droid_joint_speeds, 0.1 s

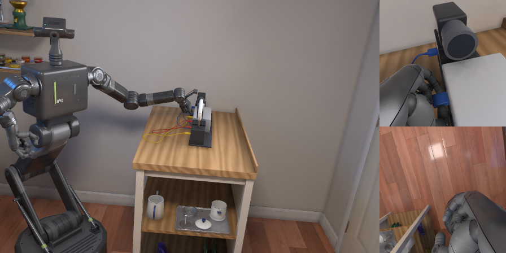R joints -15 58 40 133 89 -102 134, 304 -332 156, 37 79 -49, -1 -53 -85, 11, tips 17 29 107, 18 65 108, 6 44 74, -10 40 66, -22 39 60. L joints 9 53 24 74 2 -86 105, 327 794 47, 36 31 -88, 62 -78 -2, 9, tips 13 -31 106, 18 -65 109, 6 -45 63, -10 -43 56, -22 -41 51. Torso joints 326. Base. Camera 1530 -1119 812, -50 79 -35, 82 56 9

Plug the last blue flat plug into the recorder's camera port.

[-0.01, -0.02, 0.03, 0.01, 0.00, -0.02, -0.01, 0.89, 0.000, 0.000, 0.000, 0.000, 0.000, 0.000, 0.000, 0.000, 0.000, 0.000, 0.000, 0.000, 0.000, 0.000, 0.000, -0.30, 0.01, 0.34, 0.48, 0.07, -0.32, -0.10, 0.88, 0.000, 0.000, 0.000, 0.006, -0.015, -0.008, 0.000, 0.000, 0.000, 0.000, 0.000, 0.000, 0.000, 0.000, 0.000, 0.000, 0.000, 0.000, 0.00]
